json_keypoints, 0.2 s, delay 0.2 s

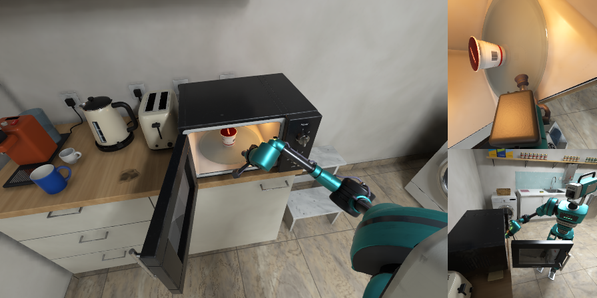R 518 -422 926, 66 -44 -61, -75 -29 -60, 40. Camera 215 81 1492, 47 -57 -67, -80 -59 -5
{"arm": {"points": [438.7, -369.4, 998.6, 540.4, -413.5, 943.8, 495.7, -430.9, 907.7]}}

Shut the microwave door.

{"arm": {"points": [451.7, -311.0, 1079.8, 547.5, -345.2, 1009.4, 499.5, -365.5, 979.6]}}
